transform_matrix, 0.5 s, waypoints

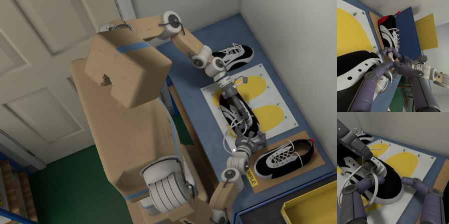R 434 -41 44, 63 62 -47, 65 -75 -12, 34, tips 0 -26 130, 0 25 131. L 417 4 106, 16 -92 -35, -26 -38 89, 0, tips 0 6 147, 0 -5 147. Base. Camera 51 -580 1660, 5 43 -90, 92 -37 -12
right matrix: 0.429 0.650 0.627 0.434 0.230 -0.750 0.620 -0.041 0.873 -0.122 -0.472 0.044; gripper: 0.034; thumb: 0.000 -0.026 0.130; index: 0.000 0.025 0.131
left matrix: 0.951 -0.262 0.163 0.417 0.052 -0.385 -0.922 0.004 0.304 0.885 -0.352 0.106; gripper: 0.000; thumb: 0.000 0.006 0.147; index: 0.000 -0.005 0.147
base: 0.000 0.000 0.000

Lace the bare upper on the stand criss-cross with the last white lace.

right matrix: 0.429 0.648 0.629 0.434 0.237 -0.753 0.613 -0.041 0.872 -0.114 -0.477 0.040; gripper: 0.035; thumb: 0.000 -0.027 0.132
left matrix: 0.889 -0.414 0.195 0.418 0.106 -0.226 -0.968 -0.013 0.445 0.882 -0.157 0.129; thumb: 0.000 -0.008 0.140; index: 0.000 0.015 0.137
